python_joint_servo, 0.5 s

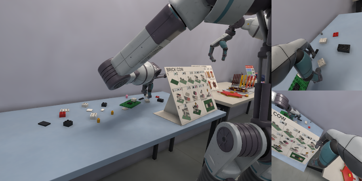R joints 83 56 -69 117 -104 79 -158, 594 -178 381, -17 -14 -98, 78 59 -22, 45, tips 21 26 153, 30 90 155, 5 91 154. L joints 33 42 -40 100 17 -69 57, 674 286 47, 0 0 -100, -96 -26 0, 34, tips 23 -21 139, 24 -96 139, 9 -54 93. Torso joints 558. Base. Camera -554 477 394, 97 -8 -24, -6 -99 9
right.servo_j([1.457, 0.973, -1.199, 2.046, -1.812, 1.371, -2.754])
right.gripper.move(0.045)
right.move_thumb(0.021, 0.026, 0.153)
right.move_index(0.030, 0.090, 0.155)
right.move_middle(0.005, 0.091, 0.154)
left.servo_j([0.568, 0.736, -0.695, 1.753, 0.288, -1.212, 0.988])
left.gripper.move(0.034)
left.move_thumb(0.023, -0.021, 0.139)
left.move_index(0.024, -0.096, 0.139)
left.move_middle(0.009, -0.054, 0.093)
torso.move(0.558)
base.move(0.000, 0.000, 0.000)

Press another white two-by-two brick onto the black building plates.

right.move_middle(0.006, 0.091, 0.154)
left.servo_j([0.570, 0.745, -0.709, 1.745, 0.302, -1.180, 0.983])
left.move_thumb(0.024, -0.021, 0.138)
left.move_index(0.024, -0.095, 0.140)
left.move_middle(0.009, -0.054, 0.092)
